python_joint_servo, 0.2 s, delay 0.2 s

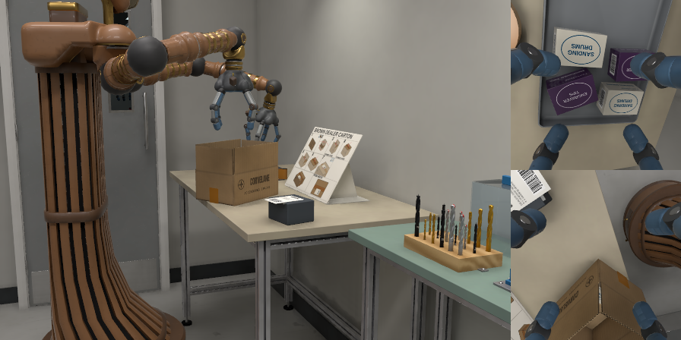R joints 79 95 -74 131 105 -99 -73, 479 -362 329, 0 0 -100, -61 80 0, 132, tips 0 -76 179, 75 0 179, 0 76 179, -75 0 179. L joints 53 100 -108 86 94 -91 8, 695 480 175, -20 26 -94, -89 35 28, 97, tips 0 58 178, 59 0 179, 0 -58 179, -59 0 179. Torso joints 371. Base. Camera 285 -2208 467, 14 98 -16, 99 -14 0
right.servo_j([1.376, 1.658, -1.284, 2.294, 1.828, -1.724, -1.271])
right.gripper.move(0.132)
right.move_thumb(0.000, -0.076, 0.179)
right.move_index(0.075, 0.000, 0.179)
right.move_middle(0.000, 0.076, 0.179)
right.move_ring(-0.075, 0.000, 0.179)
left.servo_j([0.918, 1.745, -1.879, 1.492, 1.648, -1.587, 0.135])
left.gripper.move(0.097)
left.move_thumb(0.000, 0.058, 0.178)
left.move_index(0.059, 0.000, 0.179)
left.move_middle(0.000, -0.058, 0.179)
left.move_ring(-0.059, 0.000, 0.179)
torso.move(0.371)
base.move(0.000, 0.000, 0.000)

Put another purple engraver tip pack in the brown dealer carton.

right.servo_j([1.377, 1.658, -1.285, 2.294, 1.827, -1.724, -1.272])
right.move_thumb(0.000, -0.075, 0.179)
right.move_ring(-0.076, 0.000, 0.179)
left.servo_j([0.919, 1.645, -1.922, 1.355, 1.540, -1.538, 0.241])
left.move_index(0.058, 0.000, 0.179)
torso.move(0.372)
